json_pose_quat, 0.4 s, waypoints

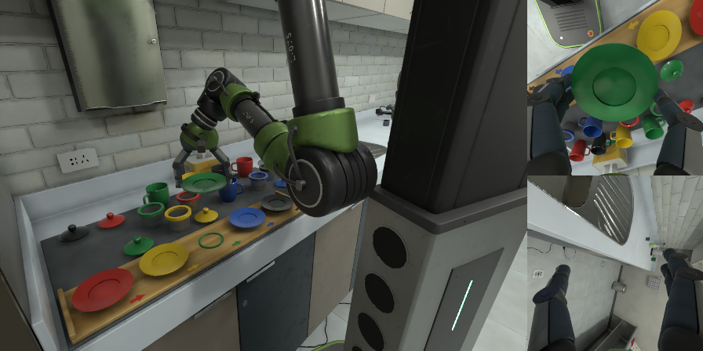R 424 -457 253, 70 -48 -52, 43 -30 85, 126, tips 0 -75 146, 12 74 147, -12 74 147. L 286 326 207, 1 1 -100, 22 98 1, 108, tips 0 63 146, 12 -62 147, -12 -62 147. Base. Camera -343 418 482, 85 -35 -39, -39 -92 -1
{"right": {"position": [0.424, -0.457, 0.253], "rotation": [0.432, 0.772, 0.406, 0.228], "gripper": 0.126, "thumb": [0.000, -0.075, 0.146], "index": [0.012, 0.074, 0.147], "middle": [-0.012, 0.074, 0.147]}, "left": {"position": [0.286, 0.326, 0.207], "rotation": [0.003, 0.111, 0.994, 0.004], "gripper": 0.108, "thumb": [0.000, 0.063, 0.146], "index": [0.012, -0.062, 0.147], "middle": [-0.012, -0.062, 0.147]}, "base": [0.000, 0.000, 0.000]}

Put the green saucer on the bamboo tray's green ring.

{"right": {"position": [0.425, -0.456, 0.253]}, "left": {"position": [0.286, 0.323, 0.103], "rotation": [0.002, 0.111, 0.994, 0.001], "gripper": 0.093, "thumb": [0.000, 0.046, 0.148], "index": [0.012, -0.047, 0.149], "middle": [-0.012, -0.048, 0.149]}}
